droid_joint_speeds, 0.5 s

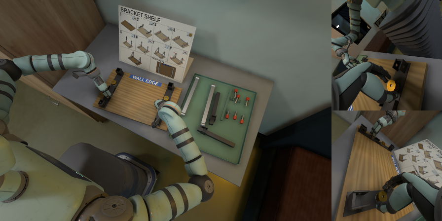R joints 44 48 -40 108 80 -74 21, 486 -125 48, 0 -1 -100, 60 80 -1, 33, tips 13 16 105, 20 61 105, 5 62 105. L joints 67 63 -72 94 139 -75 -59, 449 188 47, 0 1 -100, 37 93 1, 32, tips 13 -17 104, 20 -62 105, 5 -61 105. Torso joints 234. Base. Camera 235 -331 833, 31 22 -92, 46 -89 -5

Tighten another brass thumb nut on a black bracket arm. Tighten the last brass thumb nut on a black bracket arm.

[0.25, -0.16, -0.06, -0.64, 1.13, -0.49, -1.65, 0.60, 0.000, 0.000, 0.000, 0.000, 0.000, 0.000, 0.000, 0.000, 0.000, 0.00, 0.32, -0.28, 0.56, -1.24, 1.22, 1.51, 0.61, 0.000, 0.000, 0.000, 0.000, 0.000, 0.000, 0.000, 0.000, 0.000, -0.001, 0.000, 0.000, 0.000]
